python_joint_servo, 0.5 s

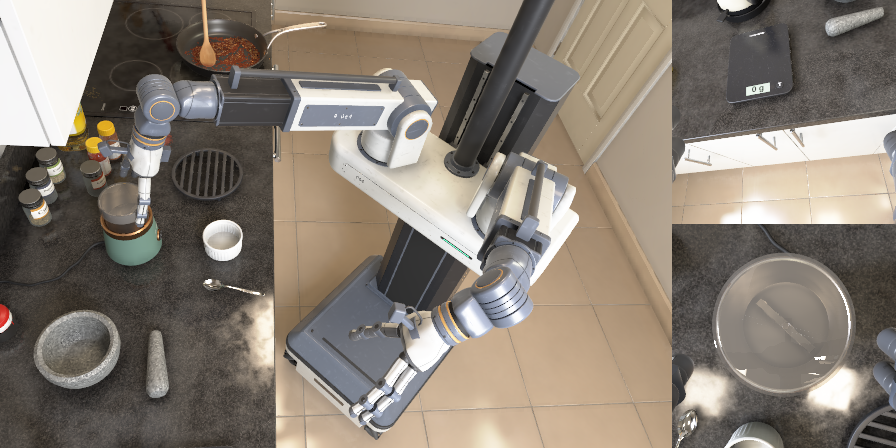R joints 26 103 118 0 -85 92, 593 -431 175, 28 -13 -95, -47 -88 -1, 119, tips 0 -69 146, 12 67 147, -12 68 147. L joints 12 110 23 33 -76 22, 604 159 273, 61 -41 -68, -74 -61 -29, 126, tips 0 75 145, 12 -74 147, -12 -74 147. Torso joints 687. Camera 935 250 1033, -54 -31 -78, -64 76 14
right.servo_j([0.450, 1.797, 0.118, 0.003, -1.477, 1.611])
right.gripper.move(0.119)
right.move_thumb(0.000, -0.069, 0.146)
right.move_index(0.012, 0.067, 0.147)
right.move_middle(-0.012, 0.068, 0.147)
left.servo_j([0.216, 1.926, 0.023, 0.573, -1.333, 0.387])
left.gripper.move(0.126)
left.move_thumb(0.000, 0.075, 0.145)
left.move_index(0.012, -0.074, 0.147)
left.move_middle(-0.012, -0.074, 0.147)
torso.move(0.687)

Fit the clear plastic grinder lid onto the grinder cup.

right.servo_j([0.498, 1.932, 0.058, -0.008, -1.643, 1.617])
right.move_middle(-0.012, 0.067, 0.147)
